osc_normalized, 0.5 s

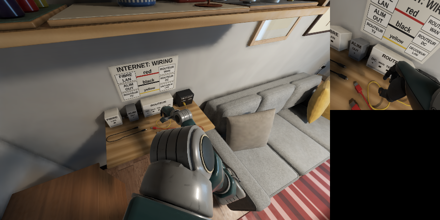R 206 -525 94, 32 -6 -94, 58 -78 25, 13, tips 15 27 124, 15 67 126, 6 43 74, -10 40 66, -21 39 60. Base. Head -75 48. Camera 69 -81 690, 17 -65 -74, -97 -26 0

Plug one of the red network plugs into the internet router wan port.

[0.147, 0.221, -0.195, 0.391, -0.078, -0.498, 0.72, 0.000, 0.000, 0.000, 0.000, 0.000, 0.000, 0.000, 0.000, 0.000, 0.000, 0.000, 0.000, 0.000, 0.000, 0.000, 0.000, 0.000, 0.000, 0.000, 0.000]
